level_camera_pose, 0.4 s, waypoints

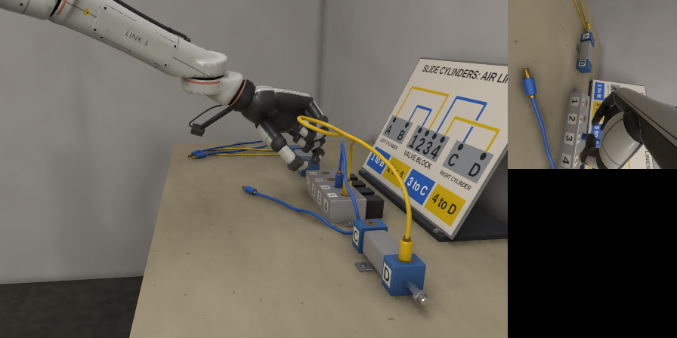R 126 248 863, 61 69 -40, 57 -2 82, 9, tips 24 45 154, 25 90 157, 9 61 104, -14 57 94, -30 55 85. Base. Camera 332, 0 28 96, 100 0 0
R532562466561569460557498582009t500500500i500500500m500500500r500500500l500500500 B500500500

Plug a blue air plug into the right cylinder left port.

R519560469527594481570494571009i500499500m500501500r500500499l500501499
